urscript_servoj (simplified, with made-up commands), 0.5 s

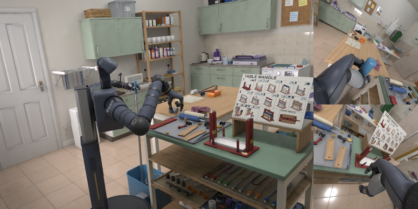R joints 55 79 -16 128 83 -98 41, 410 -345 264, 0 0 -100, 100 0 0, 25, tips 15 19 124, 15 74 126, 6 44 74, -10 40 66, -21 39 60. L joints 91 125 -89 108 141 -33 21, 387 549 246, 61 -69 -39, -75 -67 1, 7, tips 16 -36 122, 23 -58 124, 6 -58 124, -10 -43 56, -22 -42 51. Torso joints 662. Base. Camera -105 -1706 701, 27 93 -26, 95 -30 -8
right: servoj([0.9601, 1.3819, -0.2800, 2.2417, 1.4567, -1.7137, 0.7163])
right: rq_move(190)
right: set_thumb([0.015, 0.019, 0.124])
right: set_index([0.015, 0.074, 0.126])
right: set_middle([0.006, 0.044, 0.074])
right: set_ring([-0.010, 0.040, 0.066])
right: set_little([-0.021, 0.039, 0.060])
left: servoj([1.5838, 2.1838, -1.5521, 1.8822, 2.4626, -0.5730, 0.3732])
left: rq_move(236)
left: set_thumb([0.016, -0.036, 0.122])
left: set_index([0.023, -0.058, 0.124])
left: set_middle([0.006, -0.058, 0.124])
left: set_ring([-0.010, -0.043, 0.056])
left: set_little([-0.022, -0.042, 0.051])
set_torso([0.662])
set_base([0.000, 0.000, 0.0000])

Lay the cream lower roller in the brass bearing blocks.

right: rq_move(191)
right: set_index([0.015, 0.073, 0.126])
right: set_ring([-0.010, 0.040, 0.065])
left: servoj([1.5834, 2.1832, -1.5519, 1.8809, 2.4625, -0.5741, 0.3738])
left: rq_move(255)
left: set_thumb([0.016, -0.040, 0.122])
left: set_index([0.023, -0.054, 0.124])
left: set_middle([0.006, -0.055, 0.124])
left: set_ring([-0.010, -0.043, 0.055])
left: set_little([-0.021, -0.041, 0.052])
